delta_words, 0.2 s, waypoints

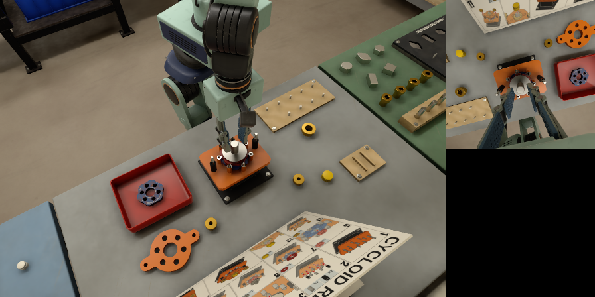R 3 536 362, 0 100 -2, -86 -1 -52, 34. Base. Camera 682, -3 85 53, 100 4 0

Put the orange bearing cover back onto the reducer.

R left 2 up 18 near 2 tipaway 1 cw 2
